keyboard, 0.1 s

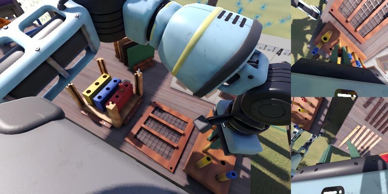R 475 177 26, 0 100 0, 96 0 27, 48. L 190 355 123, 0 100 0, 8 0 100, 11. Base. Head 29 52. Camera 479, 0 78 62, 100 0 0

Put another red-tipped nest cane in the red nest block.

L> a4 r21 w4 x4
